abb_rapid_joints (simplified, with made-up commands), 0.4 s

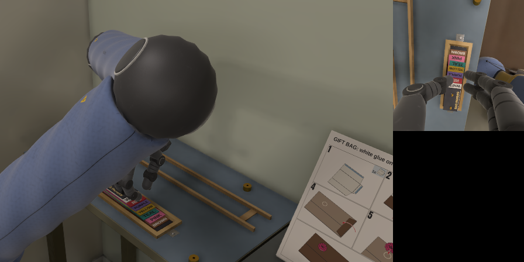R joints 148 34 -114 133 -65 40 -11, 500 -114 82, 1 0 -100, -94 -33 -1, 23, tips 0 -23 176, 15 22 177, -15 22 177. Torso joints 386. Base. Camera 90 -1007 775, 46 74 -48, 86 -51 4
MoveAbsJ [147.6,34.0,-114.3,133.2,-64.7,40.4,-11.1], v10, fine, tool0;
g_MoveTo 22.5;
Set_thumb [0.0,-22.9,175.6];
Set_index [15.2,22.0,177.2];
Set_middle [-15.2,22.2,177.0];
Set_torso [386.0];
Set_base [0.0,0.0,0.0];

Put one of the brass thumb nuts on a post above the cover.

MoveAbsJ [151.3,42.7,-121.6,133.1,-71.1,39.6,-30.2], v300, fine, tool0;
g_MoveTo 27.2;
Set_thumb [0.0,-25.8,176.5];
Set_index [15.2,24.4,178.5];
Set_middle [-15.2,24.5,177.6];
